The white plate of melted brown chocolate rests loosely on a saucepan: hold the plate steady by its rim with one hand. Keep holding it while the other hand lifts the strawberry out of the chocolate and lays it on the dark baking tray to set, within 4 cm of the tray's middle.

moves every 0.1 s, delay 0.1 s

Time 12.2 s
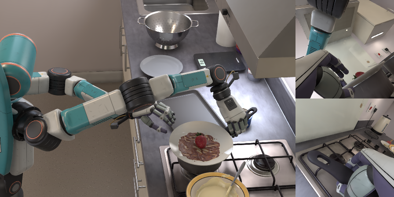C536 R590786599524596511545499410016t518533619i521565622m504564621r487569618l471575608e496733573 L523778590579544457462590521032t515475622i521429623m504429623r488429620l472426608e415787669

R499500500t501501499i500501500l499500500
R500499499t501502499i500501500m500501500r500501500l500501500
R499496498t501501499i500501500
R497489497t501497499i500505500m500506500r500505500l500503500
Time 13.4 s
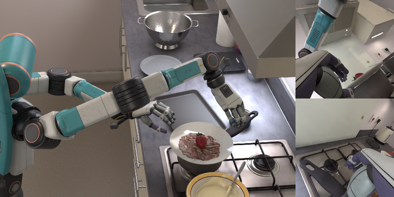C536 R582767594519597512563497422077t515502622i521594622m504594623r488595619l472593603e490722555 L523778590579544457462590521032t515475622i521429623m504429623r488429620l472426608e415787669

R485484489496483502500m500499500
R484486487496483502500
R482488485497483502500 L499499499
R482491486497483503500
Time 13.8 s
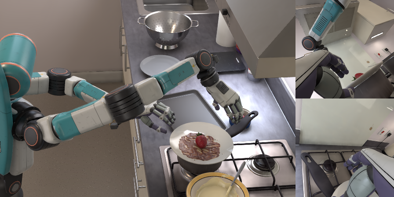C536 R575760588513599511581495442075t515502622i521592622m504593623r488594620l472593603e486721540 L523778589579544456462590521032t515475622i521429623m504429623r488429620l472426608e416787669

R482494487496483503500
R481495486496482502500
R481496485496482502500
R481498485496483502500
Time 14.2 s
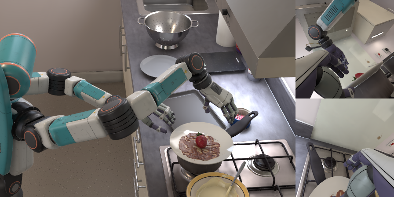C536 R566758583507599508594496466075t515502622i521593622m504593623r488594620l472593603e482726526 L523778590579544457462590521032t515475622i521429623m504429623r488429620l472426608e415787669

R481499485496484502500
R482499486497485503500
R484499486497486502500
R486500489497488502500
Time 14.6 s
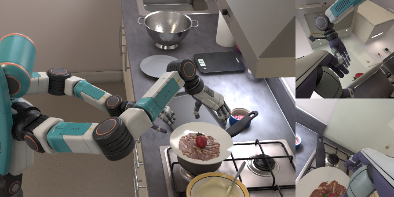C536 R558757577503600504599498490075t515502622i521593622m504593623r488594620l472593603e480735515 L523778590579544457462590521032t515475622i521429623m504429623r488429620l472426608e415787669

R489501491498491502500
R492502493499494501500
R493503495499495501500
hold
